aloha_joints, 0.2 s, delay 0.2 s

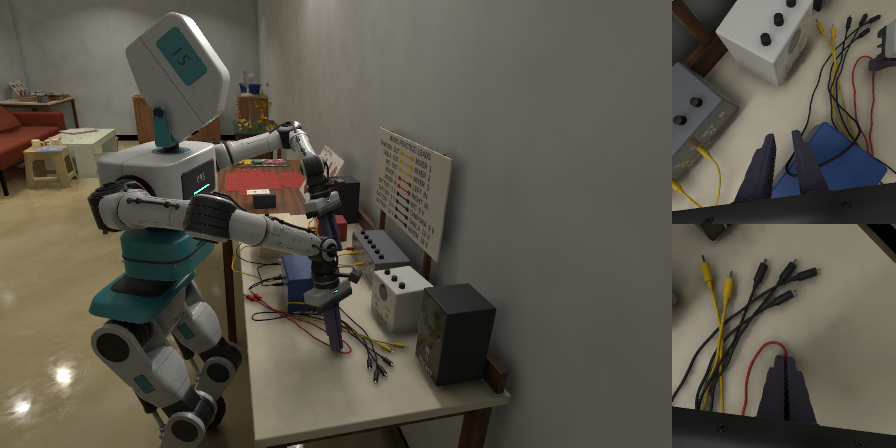R joints 101 26 -124 82 90 -61 88, 572 -195 22, 20 -12 -97, -51 -86 0, 2. L joints 109 29 -106 101 90 -67 50, 527 73 166, 32 -13 -94, -38 -93 0, 23. Torso joints 321. Base. Camera 661 -1071 696, -11 93 -36, 99 13 4
[1.899, 0.513, -1.845, 1.762, 1.565, -1.176, 0.875, 0.18, 1.756, 0.445, -2.166, 1.434, 1.575, -1.071, 1.536, 0.02, 0.321, 0.000, 0.000, 0.000]

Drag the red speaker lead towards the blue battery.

[1.896, 0.512, -1.847, 1.762, 1.561, -1.173, 0.877, 0.18, 1.761, 0.580, -2.147, 1.535, 1.516, -1.113, 1.624, 0.00, 0.323, 0.000, 0.000, 0.000]
